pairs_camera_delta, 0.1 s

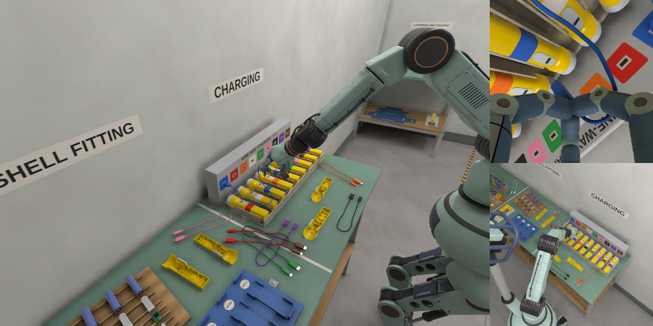R 77 23 990, -54 46 71, -70 -71 -7, 0, tips 0 -6 131, 8 4 132, -8 3 132. Base. Camera 679, -4 -85 -53

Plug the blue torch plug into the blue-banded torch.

position x=-11 y=+14 z=+19 rotation rx=+0.1 ry=+0.0 rz=+0.2 thumb thumb_x=+0 thumb_y=+7 thumb_z=-5 index index_x=-12 index_y=-6 index_z=-10 middle middle_x=+13 middle_y=-6 middle_z=-10 | base forward=+0 left=+0 turn_left=+0.0
